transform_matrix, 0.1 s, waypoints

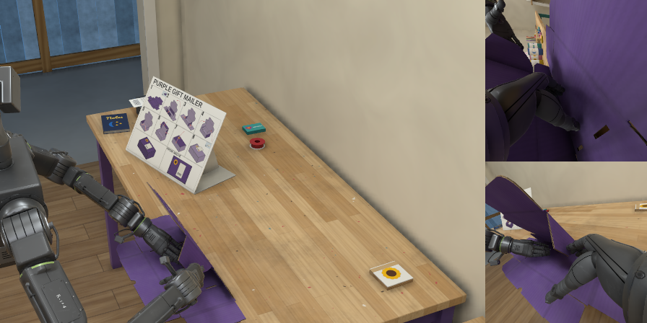R 433 -162 898, -26 76 -59, 95 31 -3, 81, tips 13 -11 103, 18 89 104, 4 90 105, -10 91 102, -24 88 86. L 490 57 791, 68 8 -73, -12 99 0, 64, tips 8 -5 106, 11 -83 105, 2 -80 105, -10 -84 102, -23 -83 89. Base. Camera -15 -1616 2118, 35 79 -50, 92 -40 0
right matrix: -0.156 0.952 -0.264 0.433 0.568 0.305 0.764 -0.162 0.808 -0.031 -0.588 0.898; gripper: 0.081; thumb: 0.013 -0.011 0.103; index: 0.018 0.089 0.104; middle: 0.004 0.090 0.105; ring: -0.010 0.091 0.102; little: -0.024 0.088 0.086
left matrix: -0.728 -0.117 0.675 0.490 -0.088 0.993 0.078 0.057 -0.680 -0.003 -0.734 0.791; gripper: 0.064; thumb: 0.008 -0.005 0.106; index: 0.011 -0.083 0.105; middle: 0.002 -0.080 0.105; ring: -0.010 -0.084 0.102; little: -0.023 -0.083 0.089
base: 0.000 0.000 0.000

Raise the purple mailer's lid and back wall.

right matrix: -0.157 0.949 -0.273 0.433 0.568 0.313 0.761 -0.162 0.808 -0.036 -0.588 0.896; index: 0.019 0.093 0.102; middle: 0.004 0.089 0.105
left matrix: -0.741 -0.126 0.659 0.493 -0.079 0.992 0.101 0.059 -0.666 0.023 -0.745 0.781; gripper: 0.071; thumb: 0.012 0.002 0.106; index: 0.017 -0.082 0.106; middle: 0.003 -0.083 0.105; ring: -0.010 -0.083 0.102; little: -0.024 -0.085 0.088
base: 0.000 -0.001 0.000
